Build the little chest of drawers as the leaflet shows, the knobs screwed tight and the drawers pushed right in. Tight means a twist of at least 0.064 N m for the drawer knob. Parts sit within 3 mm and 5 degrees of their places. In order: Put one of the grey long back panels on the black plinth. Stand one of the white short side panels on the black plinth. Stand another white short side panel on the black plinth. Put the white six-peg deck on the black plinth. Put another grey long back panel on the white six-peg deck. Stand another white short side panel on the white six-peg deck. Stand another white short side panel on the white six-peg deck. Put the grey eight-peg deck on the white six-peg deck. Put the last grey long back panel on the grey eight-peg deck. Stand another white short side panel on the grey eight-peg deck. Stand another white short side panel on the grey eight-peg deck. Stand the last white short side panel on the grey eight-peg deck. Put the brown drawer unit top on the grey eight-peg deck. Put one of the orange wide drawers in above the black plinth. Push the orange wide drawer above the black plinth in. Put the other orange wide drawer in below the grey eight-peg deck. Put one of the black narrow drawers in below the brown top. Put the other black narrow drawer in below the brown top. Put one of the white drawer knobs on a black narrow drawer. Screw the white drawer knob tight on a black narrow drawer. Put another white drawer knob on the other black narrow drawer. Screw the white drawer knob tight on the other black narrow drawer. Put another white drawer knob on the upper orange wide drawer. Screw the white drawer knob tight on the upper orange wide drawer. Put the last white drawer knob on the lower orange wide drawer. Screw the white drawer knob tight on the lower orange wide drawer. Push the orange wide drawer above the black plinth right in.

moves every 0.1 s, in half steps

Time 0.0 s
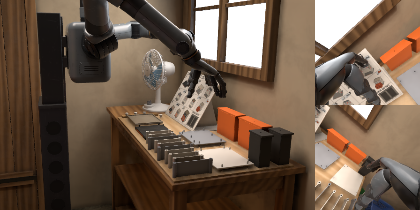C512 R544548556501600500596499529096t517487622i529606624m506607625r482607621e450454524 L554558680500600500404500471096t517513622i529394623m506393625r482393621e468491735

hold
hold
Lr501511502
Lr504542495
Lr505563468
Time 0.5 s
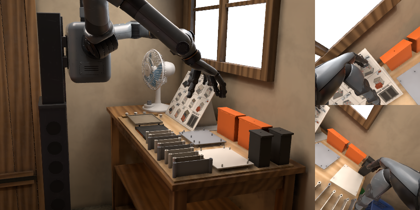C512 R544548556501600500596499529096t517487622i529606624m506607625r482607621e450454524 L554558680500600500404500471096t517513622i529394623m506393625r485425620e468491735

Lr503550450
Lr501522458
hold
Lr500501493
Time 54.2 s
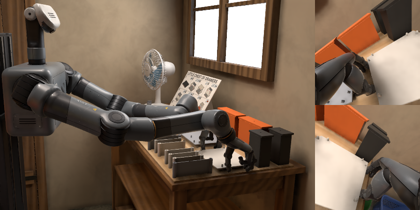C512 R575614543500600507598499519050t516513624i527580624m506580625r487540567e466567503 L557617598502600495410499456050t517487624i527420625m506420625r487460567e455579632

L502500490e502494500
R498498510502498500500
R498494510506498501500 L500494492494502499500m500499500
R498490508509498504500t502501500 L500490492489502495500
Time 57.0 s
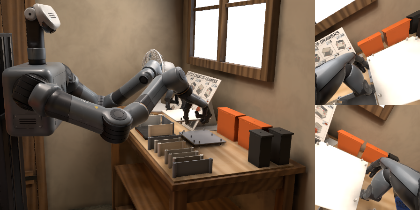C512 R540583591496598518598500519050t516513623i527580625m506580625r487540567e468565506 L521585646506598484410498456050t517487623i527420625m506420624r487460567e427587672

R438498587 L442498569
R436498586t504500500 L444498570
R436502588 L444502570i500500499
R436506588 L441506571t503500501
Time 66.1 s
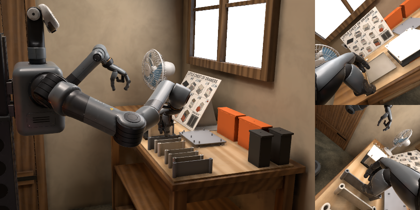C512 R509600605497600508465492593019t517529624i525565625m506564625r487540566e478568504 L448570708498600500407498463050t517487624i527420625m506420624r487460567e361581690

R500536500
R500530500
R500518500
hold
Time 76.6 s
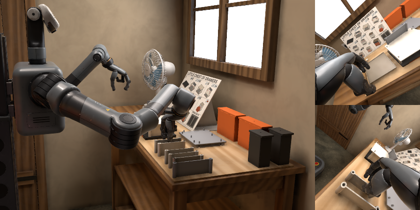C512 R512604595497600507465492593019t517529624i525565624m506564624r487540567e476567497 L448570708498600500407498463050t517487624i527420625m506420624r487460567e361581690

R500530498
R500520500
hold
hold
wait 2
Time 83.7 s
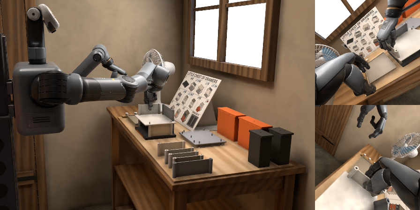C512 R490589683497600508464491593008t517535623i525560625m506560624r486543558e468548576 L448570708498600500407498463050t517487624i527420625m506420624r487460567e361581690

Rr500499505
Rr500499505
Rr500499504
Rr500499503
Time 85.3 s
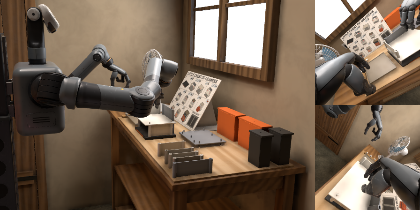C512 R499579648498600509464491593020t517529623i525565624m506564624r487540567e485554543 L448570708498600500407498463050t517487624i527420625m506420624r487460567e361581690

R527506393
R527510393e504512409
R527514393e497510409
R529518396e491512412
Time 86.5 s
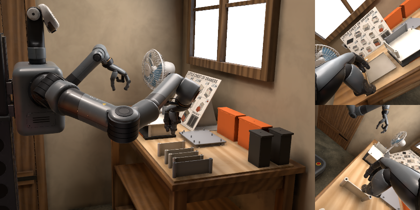C512 R515591586497600508465492593020t517529623i525565624m506564624r487540567e475560491 L448569707498600500407498463050t517487624i527420625m506420624r487460567e361581690

R503532488
R500516500
hold
hold
hold
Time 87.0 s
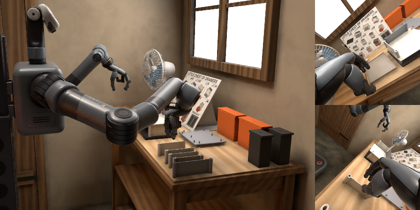C512 R515596585497600508465492593020t517529623i525565624m506564624r487540567e474561491 L448569708498600500407498463050t517487624i527420625m506420624r487460567e361581690

R500514500
R500528500
R500536500
R500538500
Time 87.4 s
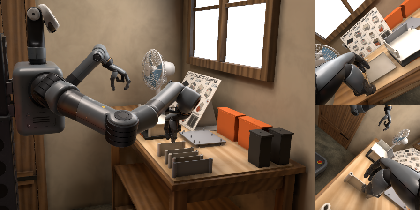C512 R515601585497600508465492593020t517529623i525565624m506564624r487540567e474564491 L448570708498600500407498463050t517487624i527420625m506420624r487460567e361581690

R500536500
R498532500
R500518500
R500506500
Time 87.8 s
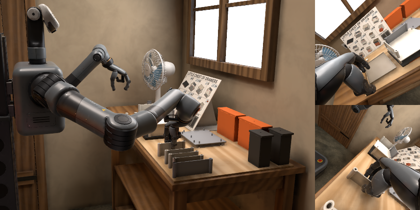C512 R515607585497600508465492593020t517529623i525565624m506564624r487540567e473566491 L448570708498600500407498463050t517487624i527420625m506420624r487460567e361581690

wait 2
Rt500502500i500499500m500498500
Rt500505500i500496500m500496500
hold
Rt500504500i500496500m500496500
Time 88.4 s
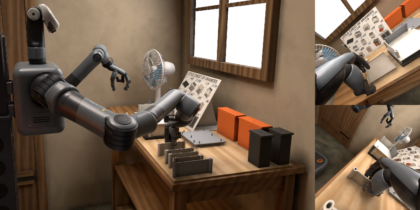C512 R515607585497600507465492593013t517532623i525562624m506561624r487540567e473566491 L448570708498600500407498463050t517487624i527420625m506420624r487460567e361581690

Rt500504500i500496500m500496500
Rt500504500i500496500m500496500
Rt500504500i500496500m500496500
Rt500504500i500496500m500496500
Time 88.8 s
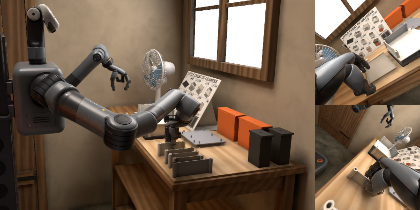C512 R515607585497600507465492593003t517537623i524557624m506556624r487540567e473566491 L448570708498600500407498463050t517487624i527420625m506420624r487460567e361581690

Rt500504500i500496500m500496500
Rt500499500i500495500m500498500
Rt501505498i500498499m500498499
Rt502516494i500494497m500494497r500500497
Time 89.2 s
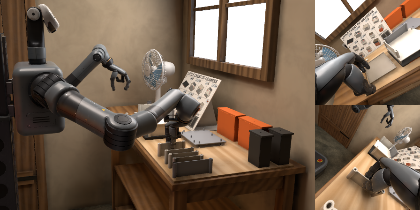C512 R515607585497600508465492593000t517537624i524554625m506554624r487540567e473566491 L448569708498600500407498463050t517487624i527420625m506420624r487460567e361581690

Rt503525489i499491495m500491494
Rt503525489i499489495m500489494r500500497
R500496500i499488495r500500497
R500476502t503523490r500500497
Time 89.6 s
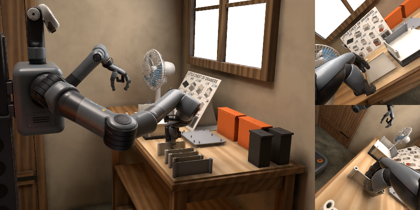C512 R515607585497600507465492593000t517540623i524555624m506554624r487540563e473566491 L448570708498600500407498463050t517487624i527420625m506420624r487460567e361581690

R498454508r500500497
R493450533r500500497
R487454561e525486536
R485460579r500501498e528488549
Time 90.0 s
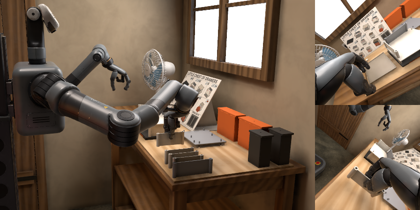C512 R514599590497600508465492593000t517541623i524555624m506554624r487540559e476563495 L448569707498600501407498463050t517487624i527420625m506420624r487460567e361581690

R483464586e528492559
R480466590
R480466590r500501498
R481466588
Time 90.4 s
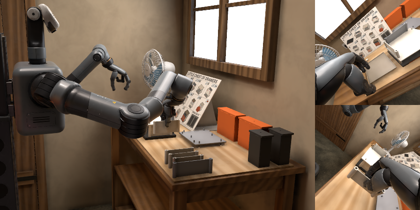C512 R510590611497600507465492593000t517541623i524555624m506554624r487542558e482561509 L448569708498600501407498463050t517487624i527420625m506420624r487460567e361581690

R483466588
R483466588
R481466588
R482470582
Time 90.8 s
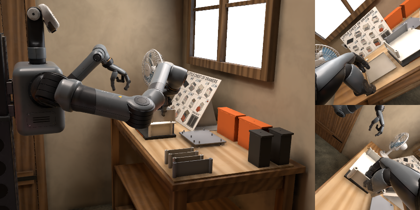C512 R507583628497600507465493593000t517541623i524555624m506554624r487542556e485558526 L448570708498600501407498463050t517487624i527420625m506420624r487460567e361581690

R485480570
R491504543
R497522516e498504508
R500520502
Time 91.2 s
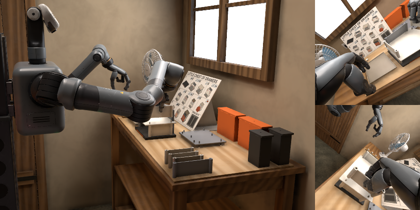C512 R504582641497600507465493593000t517541623i524555624m506554624r487542556e485557535 L448570708498600500407498463050t517487624i527420625m506420624r487460567e361581690

hold
hold
hold
R500502498502496498500
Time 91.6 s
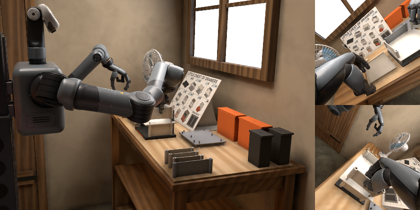C512 R504583641497600507465492593000t517541623i524555624m506554624r487542556e485557535 L448570708498600500407498463050t517487624i527420625m506420624r487460567e361581690

R501506496504494499500
R501512496502496500500
R500516498
R500520500
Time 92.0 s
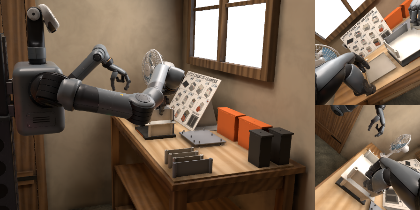C512 R504586640497600509462491592000t517541623i524555624m506554624r487542556e485558534 L448569708498600500407498463050t517487624i527420625m506420624r487460567e361581690

R500520500
R500512500
hold
hold
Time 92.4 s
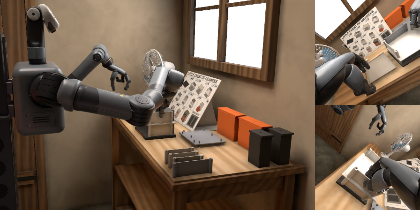C512 R504588640497600509462491592000t517541623i524555624m506554624r487542556e485560534 L448569708498600500407498463050t517487624i527420625m506420624r487460567e361581690

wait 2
Rt502511496i499493497m500494497
Rt501500500i500499500m500499500
Rt500499500i500501500m500501500
Rt500499500i500502500m500502500
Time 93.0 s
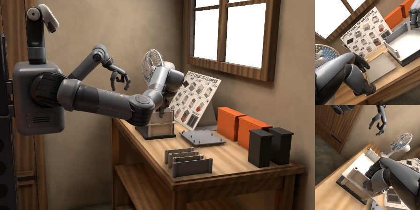C512 R504588640497600509462491592000t517538623i524556625m506555624r487542556e485560534 L448570708498600500407498463050t517487624i527420625m506420624r487460567e361581690

Rt500499500i500502500m500502500
Rt500498500i500503500m500503500
Rt500491500i501508500m500509500r500499504
Rt500486500i501513500m500514500r500499505
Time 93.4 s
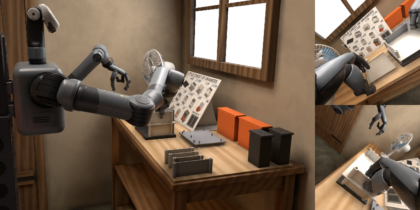C512 R504589640497600509462491592005t517537623i525559624m506558624r487542556e485560534 L448570708498600500407498463050t517487624i527420625m506420624r487460567e361581690

Rt500482500i502517500m500517500r500499505
Rt500481500i502518500m500518500r500499506
Rt500481500i502518500m500518500r500499505
Rt500482500i502517500m500517500
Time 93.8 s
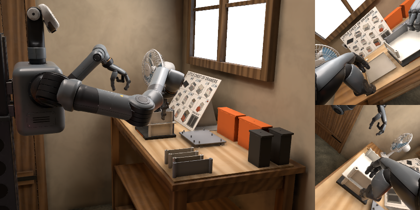C512 R504589640497600509462491592053t517512623i527582625m506582624r487540565e485560534 L448570708498600500407498463050t517487624i527420625m506420624r487460567e361581690

Rt500482500i502516500m500517500r500500502
Rt500487500m500512500
Ri501506500m500507500
hold
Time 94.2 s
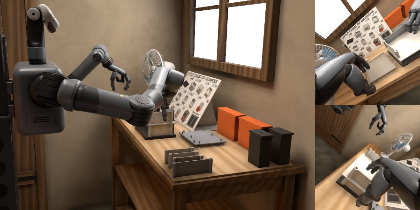C512 R504589640497600509462491592087t517495624i528598625m506598624r487540567e485560534 L448570708498600500407498463050t517487624i527420625m506420624r487460567e361581690

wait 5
R500498500
R500486500
R500466500
R508450493498502500500
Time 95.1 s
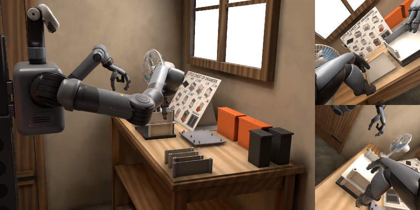C512 R504585640497600509462491592090t517494624i528600625m506600625r487540567e485558534 L448570708498600500407498463050t517487624i527420625m506420624r487460567e361581690

R524444485494504499500
R543452473488508497500
R561462462482512496500
R573482455480514496500
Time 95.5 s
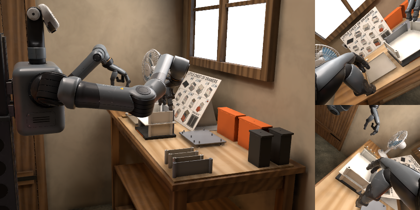C512 R513575635499600501468499595090t517494624i528600625m506600625r487540567e486551535 L448570708498600500407498463050t517487624i527420625m506420624r487460567e361581690

R574508453481514494500
R569536458481514494500
R559558464485512495500e500498500
R552570468487510495500
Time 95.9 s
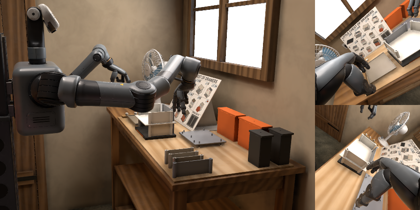C512 R528581625502599487477513597090t517494624i528600625m506600625r487540567e487548536 L448569708498600500407498463050t517487624i527420625m506420624r487460567e361581690

R548572469487510495500
R540564474488508497500
R531548480493506496500
R519528490495504497500
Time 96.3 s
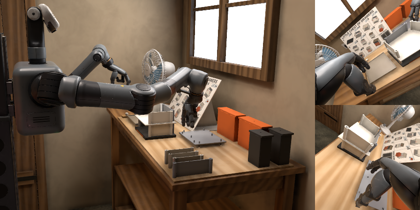C512 R537595619503598479484521596090t517494624i528600625m506600625r487540567e486551538 L448570708498600500407498463050t517487624i527420625m506420624r487460567e361581690

R507510495
hold
hold
B504500504
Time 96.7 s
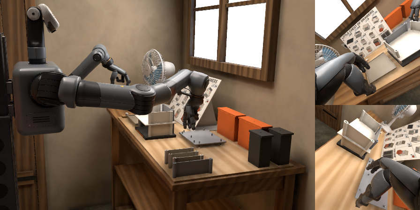C512 R538596618504597478485523596090t517494624i528600625m506600625r487540567e486551538 L448570708498600500407498463050t517487624i527420625m506420624r487460567e361581690

B517500518
B532501535
R505506507 L505506507 B542502547
R504508509 B542502545
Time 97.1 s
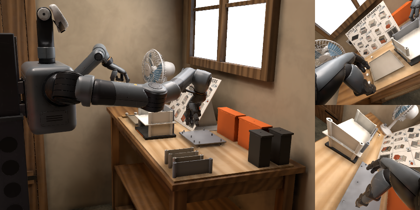C512 R542596632506598479478522595090t517494624i528600625m506600625r487540567e499551553 L446569715498600501410499456050t517487624i527420625m506420624r487460567e361581693

B531501532
B515500515
R494492489 L494492489
L494492489
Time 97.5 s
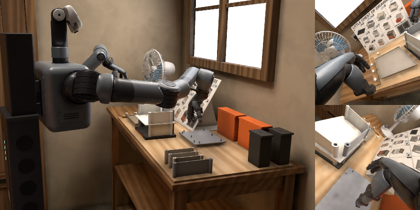C512 R547597652507597478470523593090t517494624i528600625m506600625r487540567e508551565 L444570726498600500414498449050t517487624i527420625m506420624r487460567e361581695

hold
hold
hold
hold
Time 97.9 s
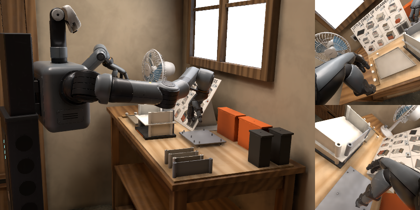C512 R547597651507597479471523593090t517494624i528600625m506600625r487540567e507551564 L445570726498600500414498449050t517487624i527420625m506420624r487460567e361581695

hold
R498508500
R498518500
R496522499500498500500
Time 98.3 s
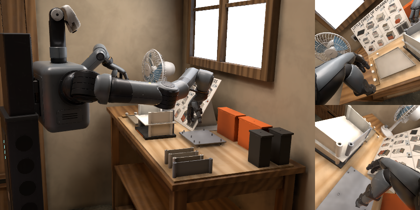C512 R547598651507597479471523593090t517494624i528600625m506600625r487540567e507552564 L445570726498600500414498449050t517487624i527420625m506420624r487460567e361581695

R498520500
R500512500
hold
hold
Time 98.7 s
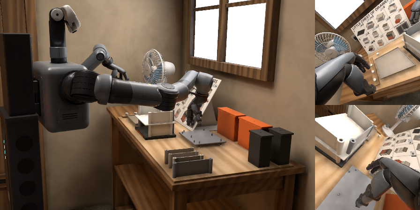C512 R547601651507597479470522593090t517494624i528600625m506600625r487540567e507553564 L445570726498600500414498449050t517487624i527420625m506420624r487460567e361581695

hold
hold
hold
R500498498
hold
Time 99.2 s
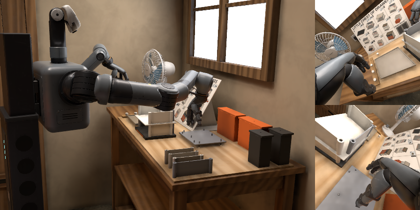C512 R547601650508597479470522593090t517494624i528600625m506600625r487540567e507553564 L445570726498600500414498449050t517487624i527420625m506420624r487460567e361581695

R500500498
L502500498
hold
R500502500 L500500500
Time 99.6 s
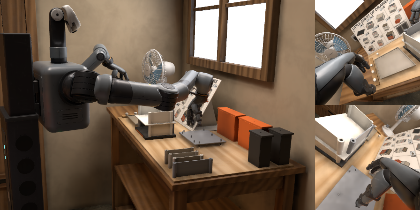C512 R547601650508597479470522593090t517494624i528600625m506600625r487540567e507553563 L445570725498600500414498449050t517487624i527420625m506420624r487460567e361581696

R500512500
R502524502500502500500
R502530502
R500532500
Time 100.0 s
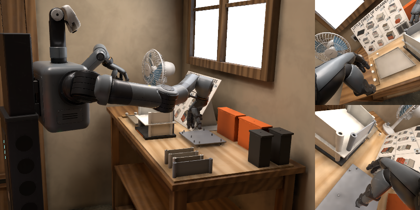C512 R547606651507597479471523593090t517494624i528600625m506600625r487540567e507555564 L445570726498600500414498449050t517487624i527420625m506420624r487460567e361581695

R498526500
R500518498
R505512487
R508506473
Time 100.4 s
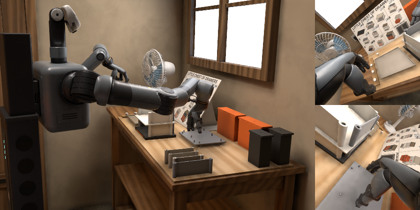C512 R547610649507597479471523593090t517494624i528600625m506600624r487540567e506557563 L445570726498600500414498449050t517487624i527420625m506420624r487460567e361581695

R510502465
R510500463500498500500
R502500464500492500500
R491500465500486502500
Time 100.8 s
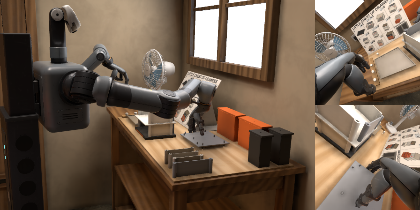C512 R548610642508598479467522592091t517494624i529601625m506601624r487540567e508558556 L445570726498600500414498449050t517487624i527420625m506420624r487460567e361581695

R486500468500482502500
R486500468500480500500m500498500
R487498466500478500500i500498500
R487500466500478500500e504498472
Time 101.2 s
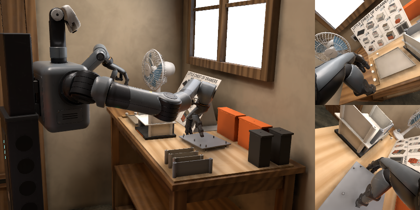C512 R545610635511598481453522586090t517494624i528600624m506600624r487540567e509560549 L445570726498600500414498449050t517487624i527420625m506420624r487460567e361581695

R489500465498480500500e504494472
R489500465498480502500
R491498465500480502500i500499501
R493498466500480500500m500499501
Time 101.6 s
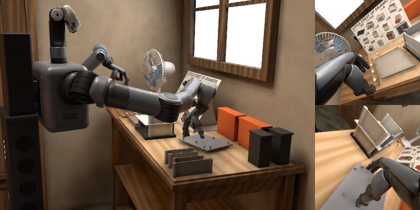C512 R544610628514597482442522579090t517494624i528600624m506600624r487540567e509559543 L445570726498600500414498449050t517487624i527420625m506420624r487460567e361581695

R494500464500480500500
R496500464500480502500
R498500465500480502500
R498500465498480500500
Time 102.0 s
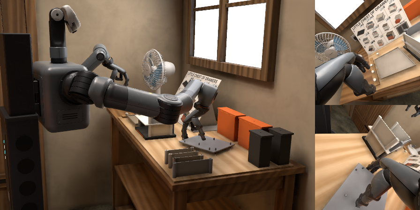C512 R543610620516598485430522567090t517494624i528600625m506600625r487540567e509559538 L445570726498600500414498449050t517487624i527420625m506420624r487460567e361581696

R499500465498480500500
R502500464500480500500m500500499
R503500470500482500500
R501500476500486500500
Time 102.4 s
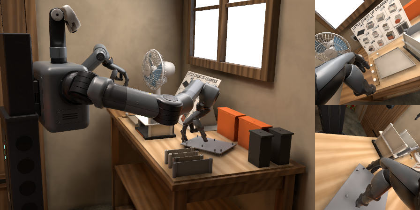C512 R543610613519597488421523557090t517494624i528600625m506600624r487540567e509559534 L445570726498600500414498449050t517487624i527420625m506420624r487460567e361581696

R501500486500492500500
R501498494i500498500
R498496502 L498500500
R495492505
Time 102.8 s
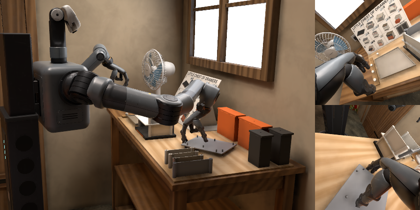C512 R543609612519597488420523555089t517494624i528598625m506600624r487540567e509559532 L445570726498600500414498449050t517487624i527420625m506420624r487460567e361581695

R495480505i500500499
R495470503i500501499
R498464502i500502500
R500464500
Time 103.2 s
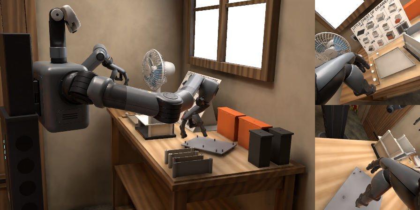C512 R542603613519597488420523555090t517494624i528600624m506600624r487540567e509557533 L445570726498600500414498449050t517487624i527420625m506420624r487460567e361581695

R500478500
R500492500
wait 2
L500498500
R500494500e502486500 L500492500e500492500
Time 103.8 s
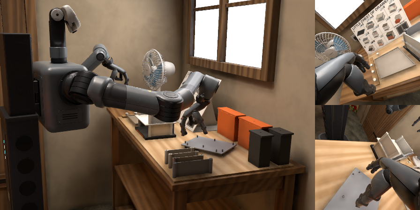C512 R542601612519597488420523555090t517494624i528600625m506600624r487540567e509556533 L445570726498600500414498449050t517487624i527420625m506420624r487460567e361581695

R500482500e502476500 L500482500e500482500
R500468500e500466500 L500470500e500470500
R498460498e500462500 L500458500e502460502
R498450498e500456500 L500448498e505454505
